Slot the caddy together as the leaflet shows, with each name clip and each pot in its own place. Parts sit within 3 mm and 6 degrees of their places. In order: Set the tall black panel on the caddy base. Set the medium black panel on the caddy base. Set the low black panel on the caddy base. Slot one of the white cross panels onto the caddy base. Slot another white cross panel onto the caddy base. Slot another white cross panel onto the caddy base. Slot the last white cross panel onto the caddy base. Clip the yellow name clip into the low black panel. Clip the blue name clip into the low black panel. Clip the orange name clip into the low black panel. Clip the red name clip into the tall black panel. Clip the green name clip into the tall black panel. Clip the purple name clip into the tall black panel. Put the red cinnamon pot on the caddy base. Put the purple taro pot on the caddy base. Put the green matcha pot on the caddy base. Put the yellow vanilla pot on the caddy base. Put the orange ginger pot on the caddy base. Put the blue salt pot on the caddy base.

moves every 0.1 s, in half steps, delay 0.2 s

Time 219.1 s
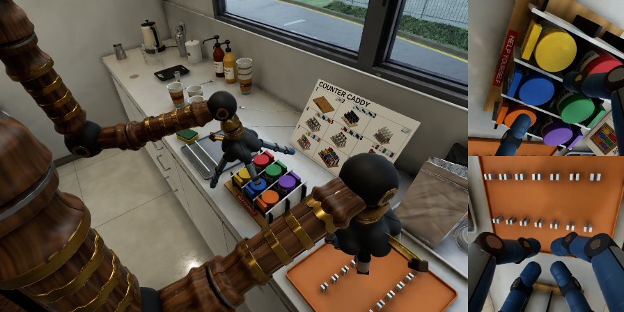C540 R560646333520597516404516523025t500477679i522500678m500522678r477500678e454611285 L501659420526596506480500598064t500542679i645500658m500458679r356500659e379609411

L436468584r497500497e447482549
L436472584e447480546
L437472582e450480538
L437474582e451482532
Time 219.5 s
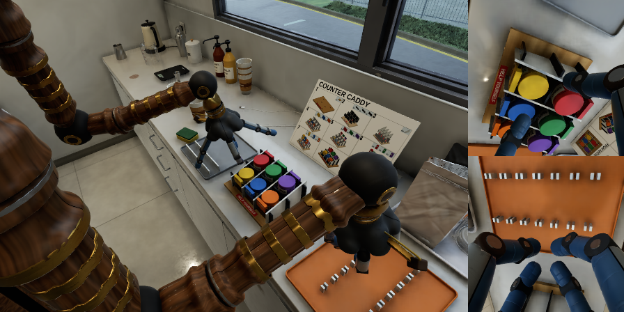C540 R559646333520597515404516523025t500477679i522500678m500522678r477500678e454610285 L489652436527596506480500598064t500542679i646500657m500458679r356500660e370606420

L437474582e453480529
L439476578
L443478571
L454484559
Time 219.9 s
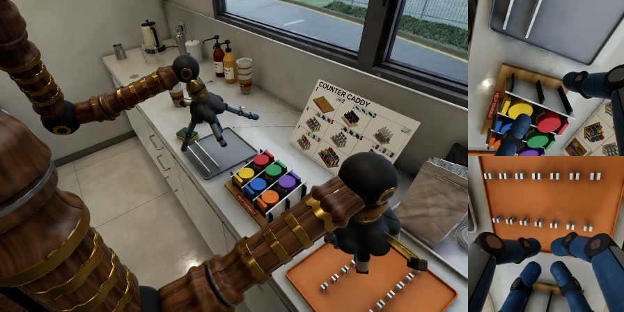C540 R559646333520597515404516523025t500477679i522500678m500522678r477500678e454611285 L475647454527596506480500598064t500542679i646500657m500458679r356500660e358601427

L469488540
L482492522
L493496507
hold
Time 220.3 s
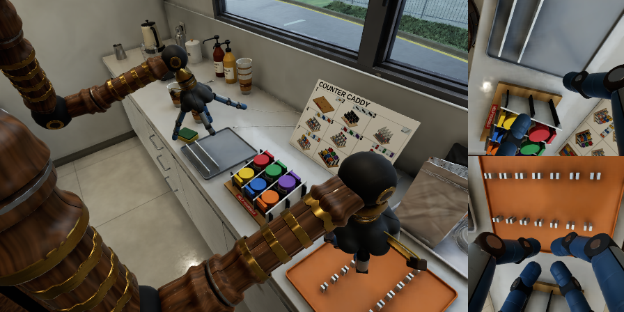C540 R559646333520597515404516523025t500477679i522500678m500522678r477500678e454610285 L466644466526596505480500598064t500542679i646500657m500458679r356500660e350597431

hold
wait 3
L499498496
hold
hold
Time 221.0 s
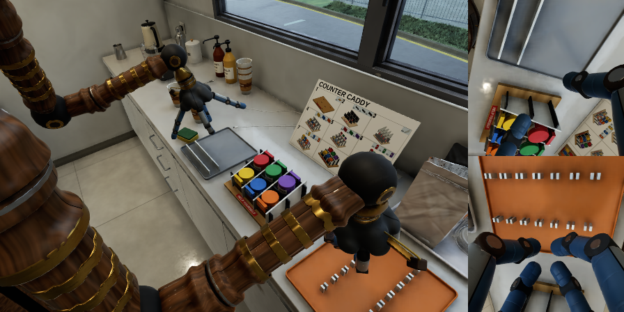C540 R559646333520597515404516523025t500477679i522500678m500522678r477500678e454610285 L465643466526596505480500598064t500542679i646500657m500458679r356500660e350597431

L500500497
hold
hold
hold
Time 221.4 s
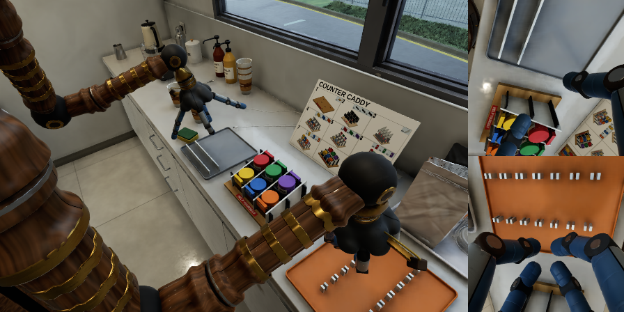C540 R559646333520597515404516523025t500477679i522500678m500522678r477500678e454610285 L466644466526596505480500598064t500542679i646500657m500458679r356500660e350597431

hold
hold
hold
hold
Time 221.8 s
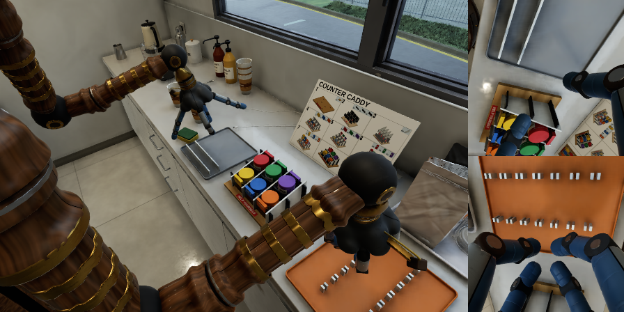C540 R559646333520597515404516523025t500477679i522500678m500522678r477500678e454610285 L466644466526596505480500598064t500542679i646500657m500458679r356500660e350597431

hold
hold
hold
hold
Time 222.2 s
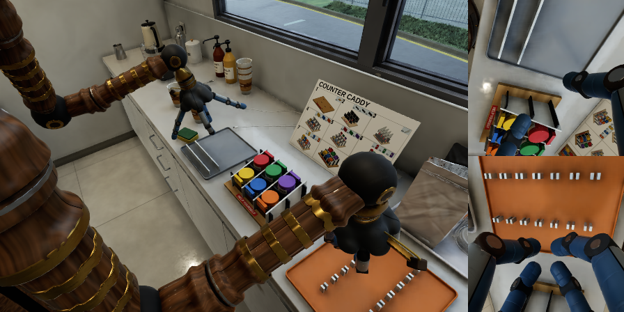C540 R559646333520597515404516523025t500477679i522500678m500522678r477500678e454610285 L466644466526596505480500598064t500542679i646500657m500458679r356500660e350597431

done
